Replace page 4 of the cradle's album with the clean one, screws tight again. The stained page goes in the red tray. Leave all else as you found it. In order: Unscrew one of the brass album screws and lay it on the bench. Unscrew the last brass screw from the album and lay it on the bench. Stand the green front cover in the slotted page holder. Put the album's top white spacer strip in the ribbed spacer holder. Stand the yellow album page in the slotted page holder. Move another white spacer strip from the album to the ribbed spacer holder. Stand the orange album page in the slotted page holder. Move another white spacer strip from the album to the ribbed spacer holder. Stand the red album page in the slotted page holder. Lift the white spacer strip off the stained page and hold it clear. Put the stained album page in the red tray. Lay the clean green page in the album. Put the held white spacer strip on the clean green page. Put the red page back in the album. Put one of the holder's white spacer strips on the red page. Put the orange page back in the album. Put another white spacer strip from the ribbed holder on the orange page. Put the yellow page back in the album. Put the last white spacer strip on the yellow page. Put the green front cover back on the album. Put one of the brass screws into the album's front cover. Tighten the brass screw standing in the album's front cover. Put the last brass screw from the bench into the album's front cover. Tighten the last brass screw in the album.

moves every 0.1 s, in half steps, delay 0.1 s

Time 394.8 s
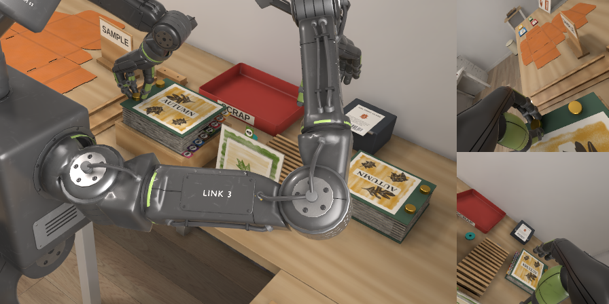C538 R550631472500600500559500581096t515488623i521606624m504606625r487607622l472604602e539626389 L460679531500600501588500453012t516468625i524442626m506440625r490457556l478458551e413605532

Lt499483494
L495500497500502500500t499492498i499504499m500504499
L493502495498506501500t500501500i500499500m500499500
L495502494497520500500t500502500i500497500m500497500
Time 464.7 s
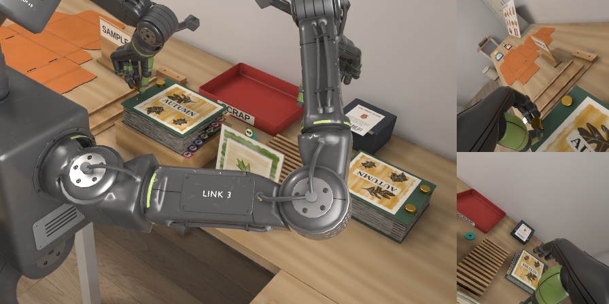C538 R550631472500600500559500581096t515488623i521606624m504606625r487607622l472604602e539626389 L461673535500600500561500421014t515467624i524438625m506440625r490457556l478458551e407600533

L518500587502546499500e468508521
L521506600502552499500e464514525
L522508604502556499500e463520528
L523510606502558499500e463526531
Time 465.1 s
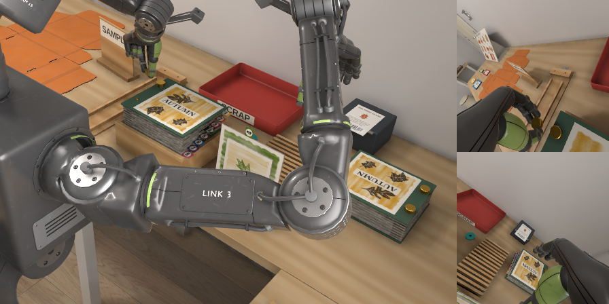C538 R550631472500600500559500581096t515488623i521606624m504606625r487607622l472604602e539626389 L466674555500600500528500404014t515467624i524438625m506440625r490457556l478458551e400603538

L525508607502556499500e465530530
L525510607502556499500e471536527
L525516604500556497500e475542526
L523528599500558497500e481550527
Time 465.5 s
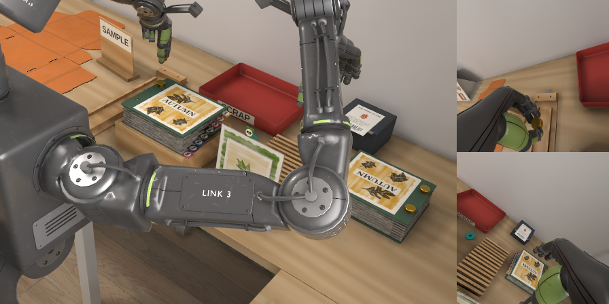C538 R550631472500600500559500581096t515488623i521606624m504606625r487607622l472604602e539626389 L472677578499600499487499401014t515467624i524438625m506440625r490457556l478458551e394611544

L521540590502556499500e489558525
L520556580502552499500e500564521
L516562565502546496500e504562517
L511560548502534496500e507558512
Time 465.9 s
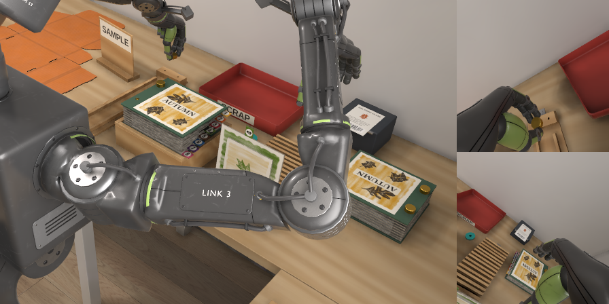C538 R551631472500600500559500581096t515488623i521606624m504606625r487607622l472604602e539626389 L477690597499600499448499415014t515467624i524438625m506440625r490457556l478458551e393623549

L506550529502522499500
L505534512502512499500
L500518503
hold
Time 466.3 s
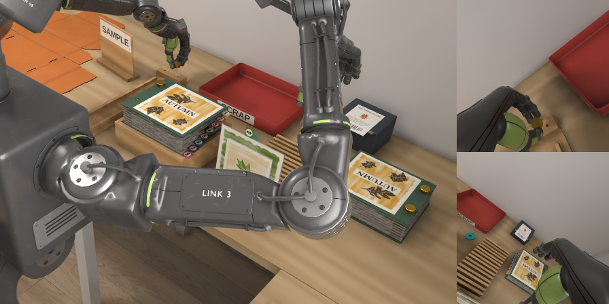C538 R550631472500600500559500581096t515488623i521606624m504606625r487607622l472604602e539626389 L478696599500600500441500419014t515467624i524438625m506440625r490457556l478458551e394630550

hold
hold
L499504498
L500508500
L502516499
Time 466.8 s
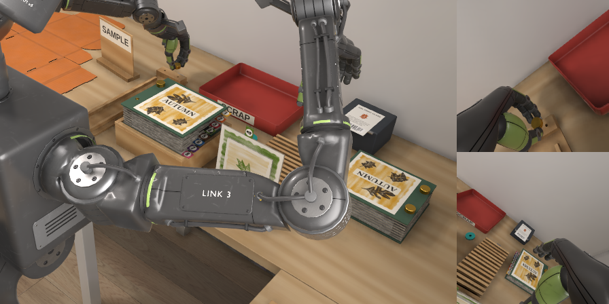C538 R550631472500600500559500581096t515488623i521606624m504606625r487607622l472604602e539626389 L478697599500600500442500419014t515467624i524438625m506440625r490457556l478458551e394631550

L502518499
L502518499
L500512500
hold
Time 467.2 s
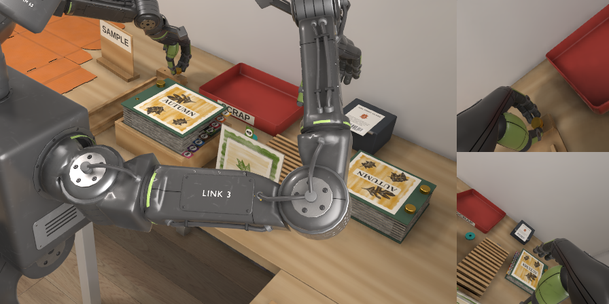C538 R550631472500600500559500581096t515488623i521606624m504606625r487607622l472604602e539626389 L479702599500600500442500419014t515467624i524438625m506440625r490457556l478458551e396633550

hold
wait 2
L496498498
L496500498
L496506498
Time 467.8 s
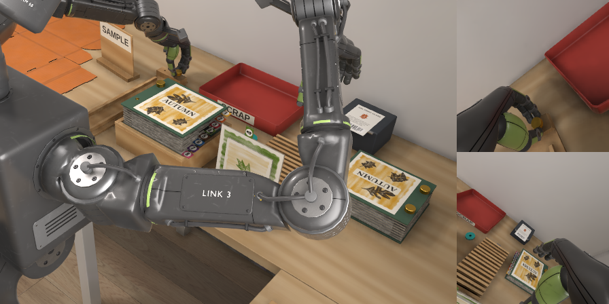C538 R550631472500600500559500581096t515488623i521606624m504606625r487607622l472604602e539626389 L478702599500600500442500419014t515467624i524438625m506440625r490457556l478458551e395633550

L497510500
L497506500
hold
hold
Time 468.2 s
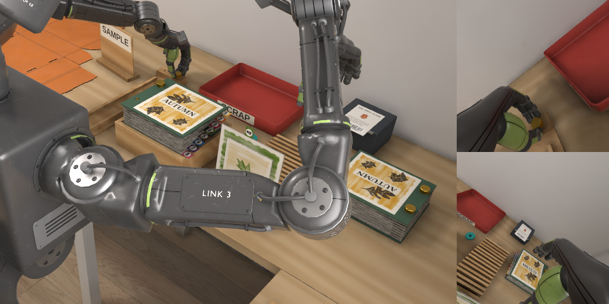C538 R550631472500600500559500581096t515488623i521606624m504606625r487607622l472604602e539626389 L478703599500600500442500419014t515467624i524438625m506440625r490457556l478458551e396634550

Lt500494498i499504498m500502499
Lt500501500i500501500m500501500
Lt500502500i500498500m500498500
Lt500504500i500495500m500496500
Lt500507500i500492500m500491500r500501502l500501501
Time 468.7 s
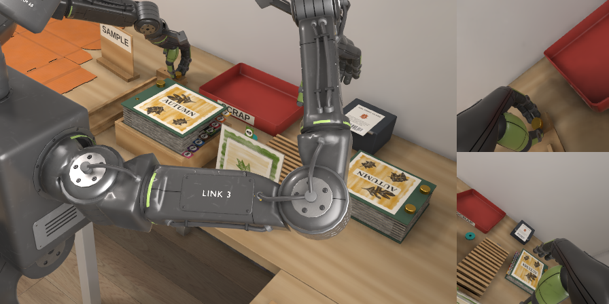C538 R550631472500600500559500581096t515488623i521606624m504606625r487607622l472604602e539626389 L478704599500600500442500419018t515470624i524436625m506438625r490457556l478458551e396634550

Lr500500504l501503503
Lt500504500i500497500m500494500r500501504l501502505
Lt500501500r500502506
Lr500502505l500500502
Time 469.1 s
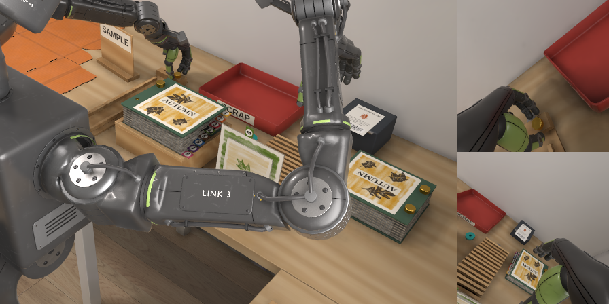C538 R550631472500600500559500581096t515488623i521606624m504606625r487607622l472604602e539626389 L478704599500600500442500419031t515476624i524430625m506430625r490458560l479461555e396634550

Lm500501500r500500503l500499503
L499494498r500500502
L499488498r500500502l500500503
L496474495499504498500
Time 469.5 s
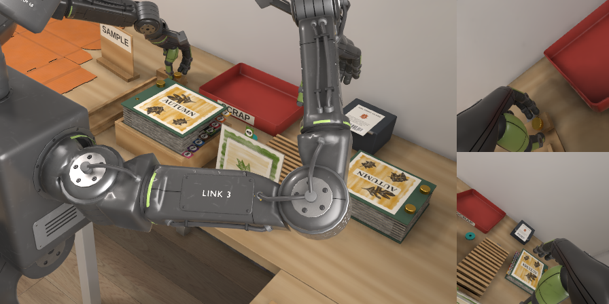C538 R550631472500600500559500581096t515488623i521606624m504606625r487607622l472604602e539626389 L478703599500600500442500419031t515476624i524430625m506431625r490459564l478460558e396634550

L494456492500512500500r500501501
L493436485500526500500e472468500
L491418476500540500500
L487414466500550500500
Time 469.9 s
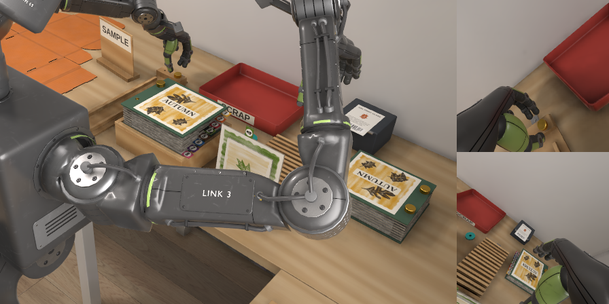C538 R550631472500600500559500581096t515488623i521606624m504606625r487607622l472604602e539626389 L478693597500600500431500428031t515476624i524430625m506431625r490460566l478461559e390628550

L488420455500560500500
L489436447500568500500
L490456438500574500500
L489474431500578500500e483518504
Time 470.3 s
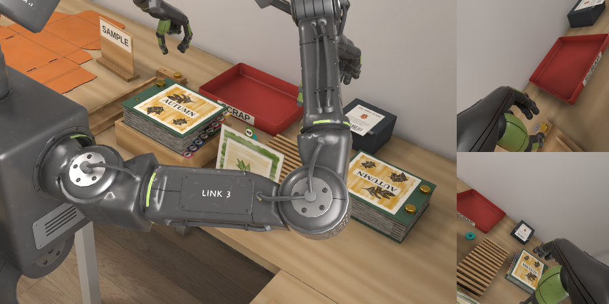C538 R550631472500600500559500581096t515488623i521606624m504606625r487607622l472604602e539626389 L476678587500600500406500465031t515476624i524430625m506431625r490460566l478461559e382628551

L489484428500580500500e498518504
L491486427498580501500e508518501
L491488424498580501500e518520500
L491488424498580501500e527516498
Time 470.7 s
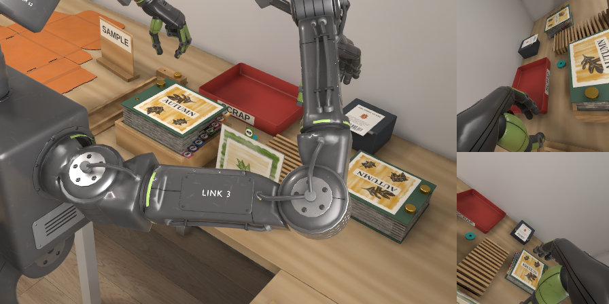C538 R550631472500600500559500581096t515488623i521606624m504606625r487607622l472604602e539626389 L474674572500600501403500523031t515476624i524430625m506431625r490460566l478461559e382631552

L491490424498580501500e536512496
L491490427498578501500e542506494
L491494430500580500500e552506493
L491502440500576500500e552504490
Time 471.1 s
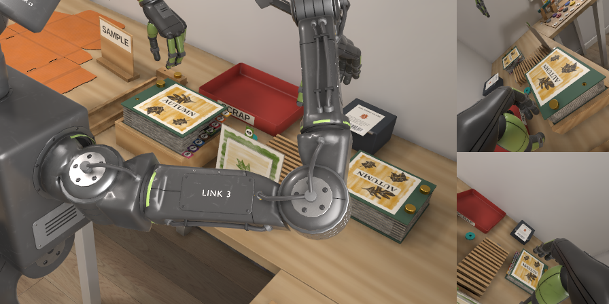C538 R550631472500600500559500581096t515488623i521606624m504606625r487607622l472604602e539626389 L472671554500600501437500578031t515476624i524430625m506431625r490460566l478461559e390633551

L494510455498570501500
L495516473498556501500
L497516487500538500500
L496512495500522500500
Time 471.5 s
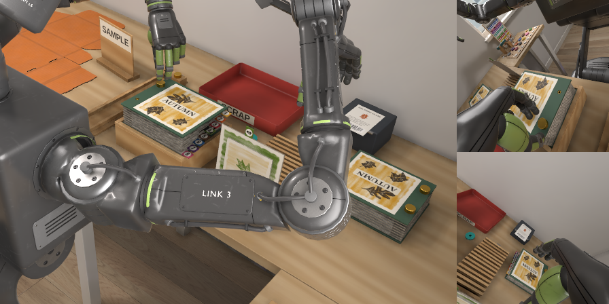C538 R551631472500600500559500581096t515488623i521606624m504606625r487607622l472604602e539626389 L472674547500600500474500597031t515476624i524430625m506431625r490460566l478461559e400635549

L496504498500510500500
hold
L497498500
hold
L499500498
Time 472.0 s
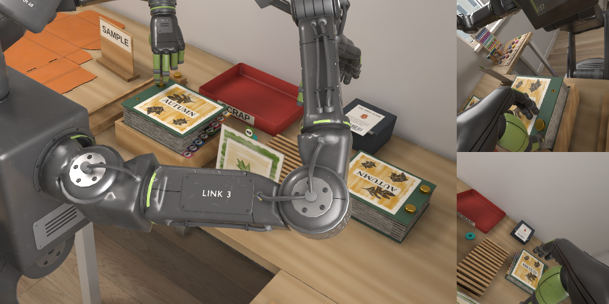C538 R550631472500600500559500581096t515488623i521606624m504606625r487607622l472604602e539626389 L472675547500600500479500598031t515476624i524430625m506431625r490460566l478461559e401635548

L499504498
L499510498
L500514497
L500514497500502500500
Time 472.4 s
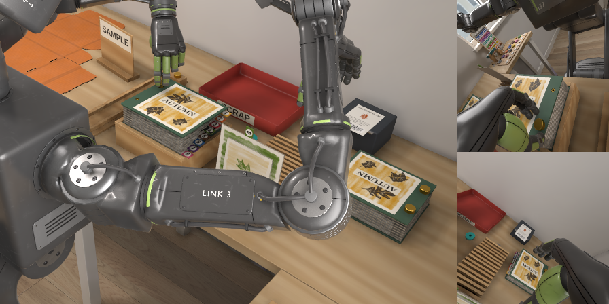C538 R550631472500600500559500581096t515488623i521606624m504606625r487607622l472604602e539626389 L472677547500600500479500598031t515476624i524430625m506431625r490460566l478461559e401636548

L500510500
L500506500
hold
hold
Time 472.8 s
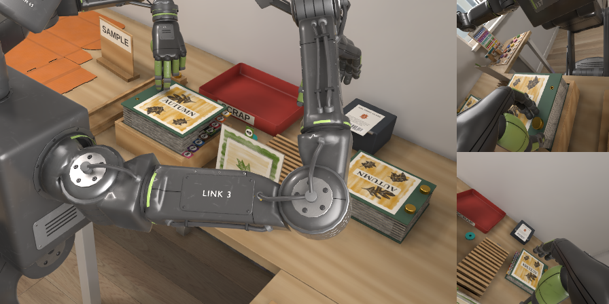C538 R550631472500600500559500581096t515488623i521606624m504606625r487607622l472604602e539626389 L473679547500600500479500598031t515476624i524431625m506431625r490460566l478461559e402637548

hold
L497500500t500495500i500504500m500504500
hold
Lt500495500i500505500m500504500
Lt500495500i500505500m500504500
Lt500495500i500505500m500504500
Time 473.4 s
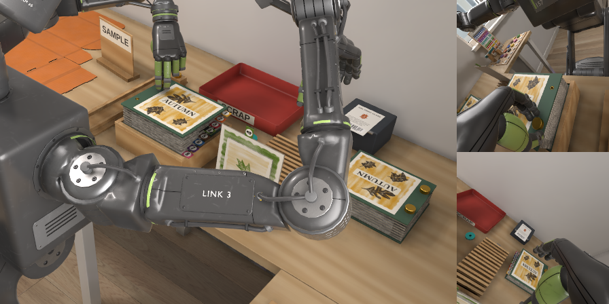C538 R550631472500600500559500581096t515488623i521606624m504606625r487607622l472604602e539626389 L473679547500600500479500598022t515471625i524435625m506435625r490460566l478461559e402637548

L497502500t500495500i500505500m500504500
Lt500495500i499500500m500505500
L497502500502498499500t500499499
L497502500500494500500t500497499i499502499m499500500
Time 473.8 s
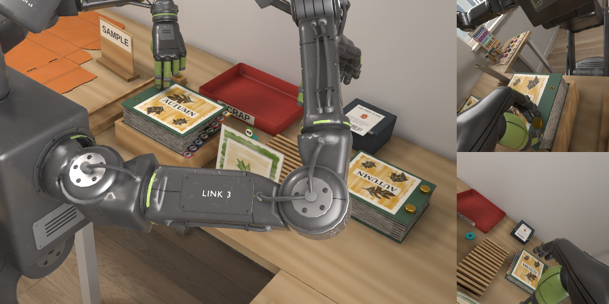C538 R550631472500600500559500581096t515488623i521606624m504606625r487607622l472604602e539626389 L473679547500600500479500598016t515469625i524437626m506440625r490460566l478461559e401637548

L497502500500488500500t501487496i499508498m499504498r500500499l501500499
L497502500500476500500t503475491i498513496m499509495r500500497l501500497
L497502500500468500500t504469487i498516495m500513494e466494510
L497500500500464500500i498516494r500500497
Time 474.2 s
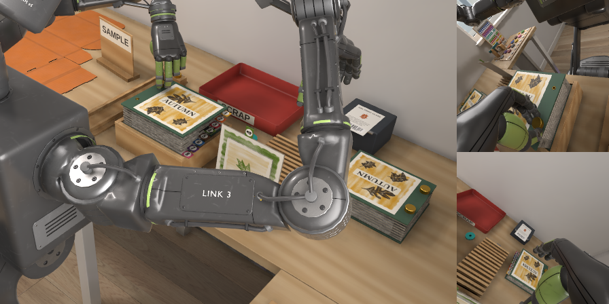C538 R550631472500600500559500581096t515488623i521606624m504606625r487607622l472604602e539626389 L473679547499600500467500594012t514466624i524438625m505441624r490460564l479461557e397637550

L497500500500462500500r500500497l501499498
L497502500499462498500m499512494l501499498
L499500498500464497500t508472488r500500497l500499498
L499500498502464499500
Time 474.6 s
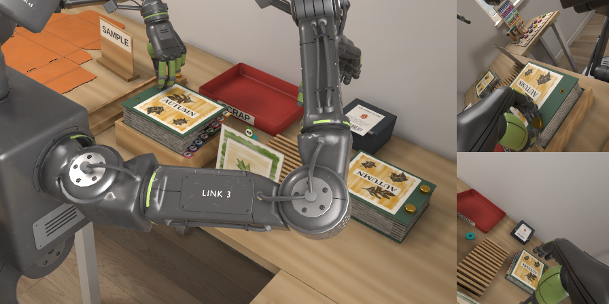C538 R550631472500600500559500581096t515488623i521606624m504606625r487607622l472604602e539626389 L472680547500600500443500582010t510465624i526440625m506441625r490460561l479460555e389637552

L499500498500462500500t511472488r500499497l500500498
L499500498500462500500
L499500498500466500500t513472488i495514495r500499498l500499498
L499500498500478500500
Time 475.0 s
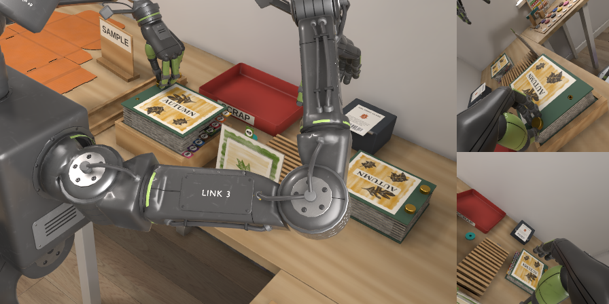C538 R550631472500600500559500581096t515488623i521606624m504606625r487607622l472604602e539626389 L472680547500600500421500562008t508464623i526440625m506443624r490459558l479459552e382636552

Lt515473488i495515495r499499499
hold
hold
L497500497501482502500t516472488i497515494r500499499l500500499e486484499
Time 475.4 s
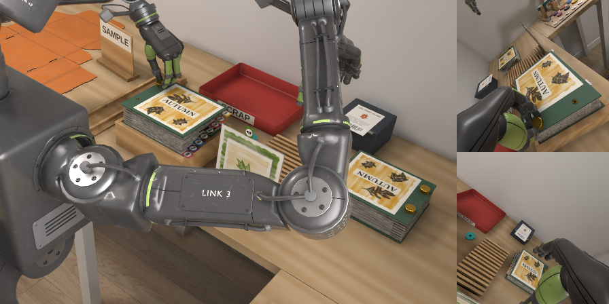C538 R550631472500600500559500581096t515488623i521606624m504606625r487607622l472604602e539626389 L473679547500600499419500559007t510464623i524439625m505447622r490458557l478458552e381636553

L496500495501466502500i497517493m500505497
L496502495500474500500i497518493m500498501r500499499
L498502494500490500500
Lt516472487
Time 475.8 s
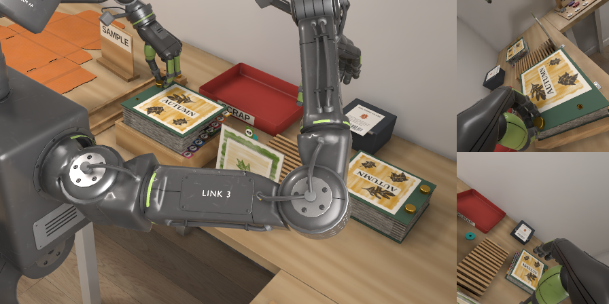C538 R550631472500600500559500581096t515488623i521606624m504606625r487607622l472604602e539626389 L473679548500600500410500544005t510463623i524439625m505449621r490457556l478458551e378633552

hold
L496500493t512479492i498514495
Lt504493498i499505499
L496498493t500501500i500499500m500499500
Lt500503500i500497500m500497500
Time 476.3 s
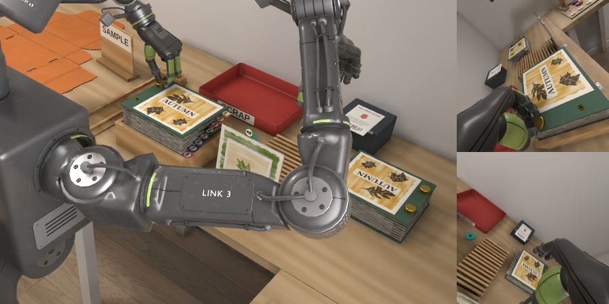C538 R550631472500600500559500581096t515488623i521606624m504606625r487607622l472604602e539626389 L473679548500600500410500544007t510465624i524438626m505448621r490457556l478458551e377633552

Lt501504500i500495500m500495500
Lt504510500i500491499m500487502r500500503l500501504
Lt506510501i500490500m501484504r500501504l500501503
Li500491500m501487504r500502507l501502506
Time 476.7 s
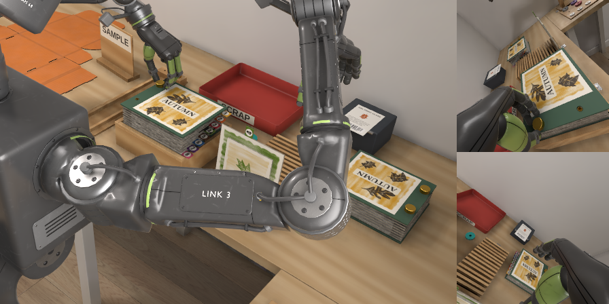C538 R550631472500600500559500581096t515488623i521606624m504606625r487607622l472604602e539626389 L472679547500600500410500544026t513474624i524430625m506436623r490458558l478459553e378633552

Lt502501500i500499500m501495502r500501504l501501503
Lt501493500i500503500m500503500r500501506l501501505
L497498500500498500500t500493500m500504500
L497498500500496500500i500504500m500504500
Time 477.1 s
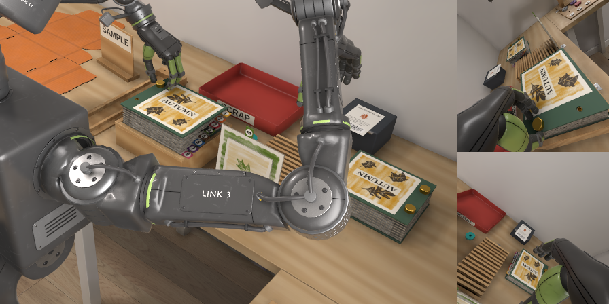C538 R550631472500600500559500581096t515488623i521606624m504606625r487607622l472604602e539626389 L472679547499600500410500543024t515471624i524430625m506434625r490460566l479461559e378633552

Lt500499500i500504500m500504500
L497498500502498499500t500501500m500504500
L499498498502496499500i500504500m500504500
L499498498500494500500t500501500i500504500m500504500
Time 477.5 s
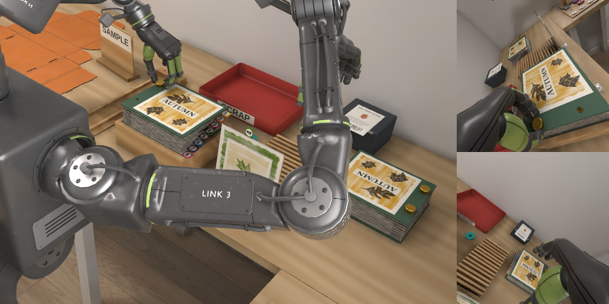C538 R550631472500600500559500581096t515488623i521606624m504606625r487607622l472604602e539626389 L473679547500600500409500541021t515472624i524434625m506438625r490460566l479461559e377632552

L497498500500480500500m500504500
L497498500500462500500i500504500m500504500e482476497
L496498498500444500500i500504500m500504500e481454493
L496498498500432500500i500504500m500505500
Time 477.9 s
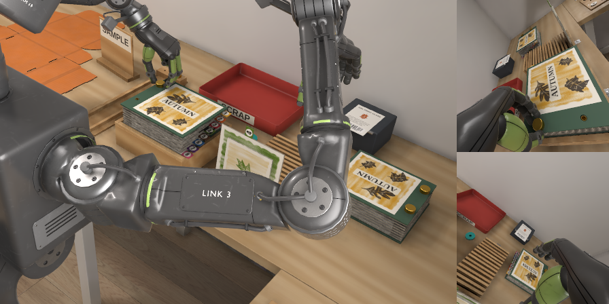C538 R550631472500600500559500581096t515488623i521606624m504606625r487607622l472604602e539626389 L472679547499600500401499516017t515472625i524438625m506443625r490460566l479461559e374627552

L496498498499428498500i500504500m500499500
L496500498499424498500t500495499i500501500m500502499
L496500495498422501500t501489497i499503499m500505497r500500498l500500498e516476494
L496500495498420501500t503482495i498506497m499508496r500500497
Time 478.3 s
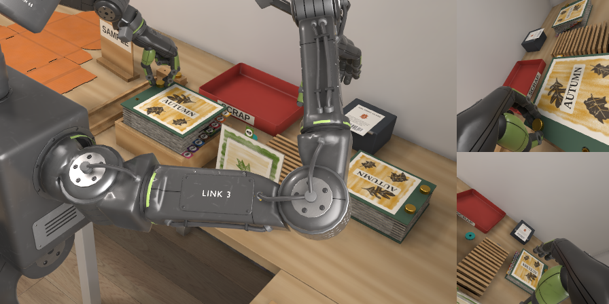C538 R550631472500600500559500581096t515488623i521606624m504606625r487607622l472604602e539626389 L472679547500600500410500456014t513470624i524440625m507442626r490460565l479461559e374619550

L497500497498410501500t503483495i498507497m499510495l501500497
L499500496500400500500r500500497
L500500494500394500500i499507498r500500497l501499497e591474478
L500500494500390500500t508486496m500508497
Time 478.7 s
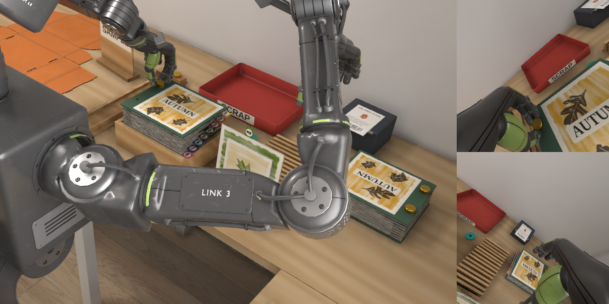C538 R550631472500600500559500581096t515488623i521606624m504606625r487607622l472604602e539626389 L472679547500600500454500411010t508467623i523441625m506444625r490460562l479461556e387614547

L502498493498388501500i499508498r500500497l500500498e605488467
L505498493498386501500t512487497l500500498
L505498493498386501500
L506500492498386501500t514488497i498508497r500499497l500499498e593518461
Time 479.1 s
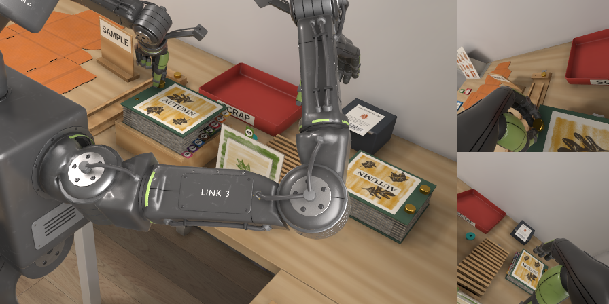C538 R550631472500600500559500581096t515488623i521606624m504606625r487607622l472604602e539626389 L471679547500600500543500410005t506463622i524441625m506447624r490460559l479460553e407614540

L508500494498386501500e587502451
L510500494497390500500e575500450
L512500495499428498500t510490498m500506498r500499499l500499499e550504466
L509502498497472500500
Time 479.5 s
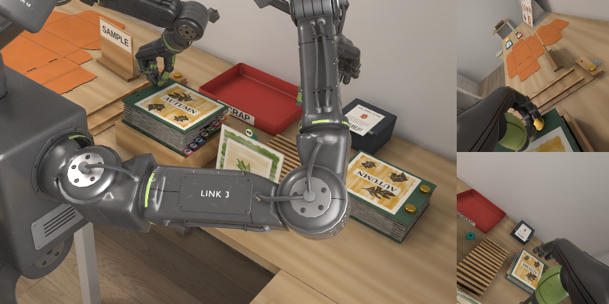C538 R550631472500600500559500581096t515488623i521606624m504606625r487607622l472604602e539626389 L472679546500600501587501451000t507459621i524439625m506448624r490459557l478459552e421614532

hold
Lt509491498i498511497m499507497r499499499
hold
L504502499
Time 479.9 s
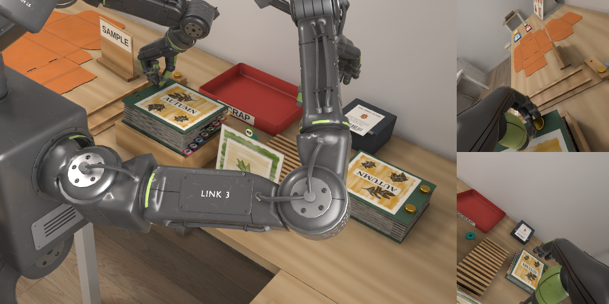C538 R550631472500600500559500581096t515488623i521606624m504606625r487607622l472604602e539626389 L472679546499600501588501453000t507459621i524440626m506448624r490458556l478458551e421614532

L502502499
L500502497497500497500t510490497i498512497m499508497r500499500
L499500498
L499500498
